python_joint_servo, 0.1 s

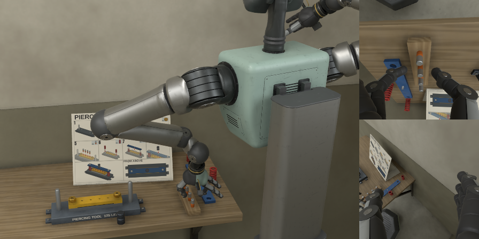R joints 56 131 -24 138 -34 31 -157, 411 -347 631, 71 34 -62, 52 -85 13, 126, tips 0 -75 145, 23 74 147, 0 74 147, -23 74 147. L joints 56 45 -113 131 -45 -65 40, 293 127 81, 33 -12 -94, 37 93 1, 42, tips 0 31 145, 23 -102 129, 0 -29 146, -23 -102 129. Torso joints 905. Base. Camera -1102 933 1106, 81 -43 -41, -47 -88 1
right.servo_j([0.973, 2.294, -0.426, 2.408, -0.594, 0.533, -2.745])
right.gripper.move(0.126)
right.move_thumb(0.000, -0.075, 0.145)
right.move_index(0.023, 0.074, 0.147)
right.move_middle(0.000, 0.074, 0.147)
right.move_ring(-0.023, 0.074, 0.147)
left.servo_j([0.978, 0.780, -1.967, 2.292, -0.780, -1.135, 0.705])
left.gripper.move(0.042)
left.move_thumb(0.000, 0.031, 0.145)
left.move_index(0.023, -0.102, 0.129)
left.move_middle(0.000, -0.029, 0.146)
left.move_ring(-0.023, -0.102, 0.129)
torso.move(0.905)
base.move(0.000, 0.000, 0.000)

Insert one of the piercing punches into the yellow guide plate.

left.servo_j([0.982, 0.788, -2.054, 2.245, -0.540, -1.121, 0.519])
left.gripper.move(0.034)
left.move_thumb(0.000, 0.026, 0.145)
left.move_middle(0.000, -0.024, 0.146)
left.move_ring(-0.023, -0.102, 0.130)
